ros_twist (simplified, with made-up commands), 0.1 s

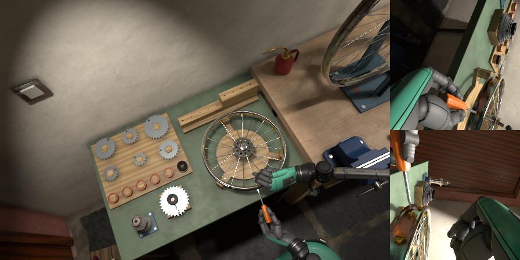R 554 -23 148, 83 36 -42, -25 92 31, 0, tips 21 44 80, 18 48 124, 6 44 75, -10 40 66, -23 39 60. L 434 16 56, 95 -26 18, -30 -56 77, 11, tips 15 -32 124, 23 -58 125, 6 -57 125, -10 -43 56, -22 -41 51. Base. Camera 387 207 1181, 39 -13 -91, -54 -83 -11

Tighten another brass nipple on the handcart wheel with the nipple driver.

right_twist: {linear: {x: 0.000, y: 0.000, z: 0.000}, angular: {x: 0.00, y: 0.00, z: 0.00}}
right_gripper: {position: 0.000}
right_thumb: {thumb_x: 0.000, thumb_y: 0.000, thumb_z: 0.000}
right_index: {index_x: 0.000, index_y: 0.000, index_z: 0.000}
right_middle: {middle_x: 0.000, middle_y: 0.000, middle_z: 0.000}
right_ring: {ring_x: 0.000, ring_y: 0.000, ring_z: 0.000}
right_little: {little_x: 0.000, little_y: 0.000, little_z: 0.000}
left_twist: {linear: {x: -0.009, y: 0.000, z: -0.004}, angular: {x: -0.68, y: 0.19, z: -0.12}}
left_gripper: {position: 0.000}
left_thumb: {thumb_x: 0.000, thumb_y: 0.000, thumb_z: 0.000}
left_index: {index_x: 0.000, index_y: 0.000, index_z: 0.000}
left_middle: {middle_x: 0.000, middle_y: 0.000, middle_z: 0.000}
left_ring: {ring_x: 0.000, ring_y: 0.000, ring_z: 0.000}
left_little: {little_x: 0.000, little_y: 0.000, little_z: 0.000}
cmd_vel: {linear: {x: 0.000, y: 0.000}, angular: {z: 0.00}}
